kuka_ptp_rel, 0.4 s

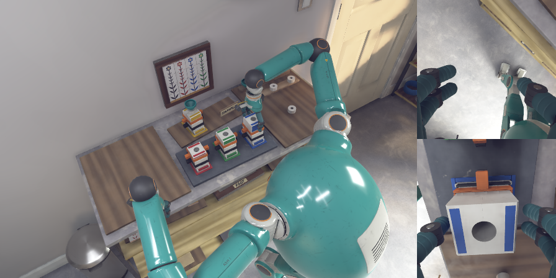R joints 136 80 -86 126 114 -88 97, 394 -181 121, 0 -2 -100, 92 -38 1, 84, tips 0 -52 145, 12 50 147, -12 50 147. L joints 112 121 -60 120 -61 104 -42, 338 416 181, 0 0 -100, 28 -96 0, 70, tips 0 45 145, 12 -43 147, -12 -43 147. Torso joints 375. Base. Camera -110 589 1117, 46 -45 -77, -76 -64 -8

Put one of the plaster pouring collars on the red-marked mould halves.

R: PTP_REL {A1 2.82, A2 2.30, A3 3.03, A4 -3.56, A5 4.17, A6 -5.83, A7 -4.36}
R: GRIP(84.7)
L: PTP_REL {A1 0.01, A2 -0.05, A3 0.03, A4 0.01, A5 0.01, A6 0.03, A7 0.07}
L: GRIP(70.8)
